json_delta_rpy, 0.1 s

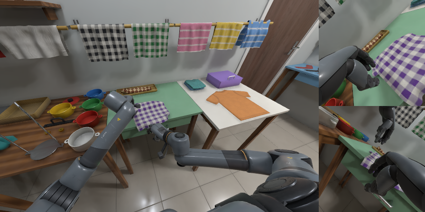R 499 -97 782, 39 20 -90, 85 30 44, 30, tips 16 24 124, 26 70 125, 6 70 125, -13 40 67. L 657 -7 879, 21 -5 -98, -95 22 -21, 31, tips 17 -23 123, 26 -71 124, 6 -71 124, -13 -40 66. Base. Head -17 40. Camera 131 -26 1319, 73 -23 -64, -30 -95 0

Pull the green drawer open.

{"right": {"position": {"x": 3.2, "y": -14.1, "z": 2.6}, "rotation": {"roll": 0.1, "pitch": -1.7, "yaw": -4.1}}}
